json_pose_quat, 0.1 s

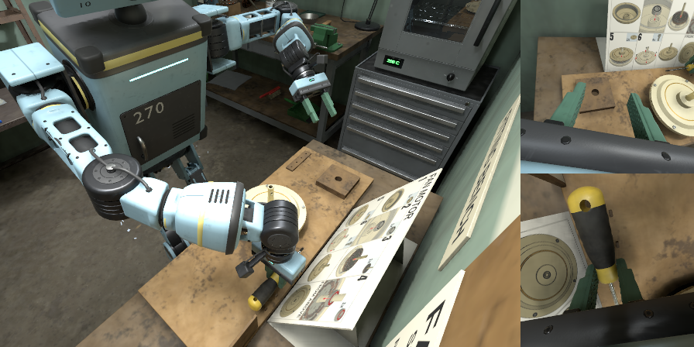R 613 -92 52, 0 -1 -100, -100 -4 0, 25. L 438 320 227, 78 -25 -57, -30 -95 1, 56. Base. Camera 807 -335 694, -50 51 -69, 73 69 -2
{"right": {"position": [0.613, -0.092, 0.052], "rotation": [0.005, 0.723, -0.691, 0.004], "gripper": 0.025}, "left": {"position": [0.438, 0.320, 0.227], "rotation": [0.072, 0.877, -0.132, 0.456], "gripper": 0.056}, "base": [0.000, 0.000, 0.000]}

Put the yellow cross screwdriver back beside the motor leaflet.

{"right": {"position": [0.613, -0.092, 0.041], "rotation": [0.010, 0.719, -0.694, 0.007], "gripper": 0.000}, "left": {"position": [0.438, 0.320, 0.228]}}
